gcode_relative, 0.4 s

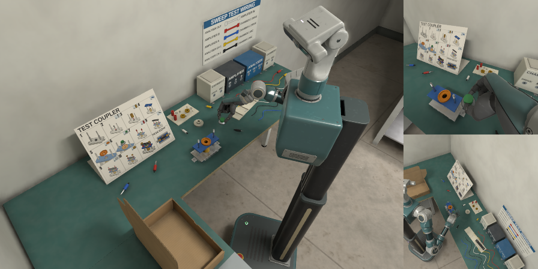R 357 -251 167, 20 51 -83, 93 -36 0, 10, tips 15 30 124, 15 66 125, 6 45 63, -10 43 56, -22 42 50. Base. Camera 167 746 1113, 20 -66 -72, -96 -29 0

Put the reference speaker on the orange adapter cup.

G91 G1 X45.4 Y68.7 Z3.4 A-0.2 B-0.3 C13.0 S0.0
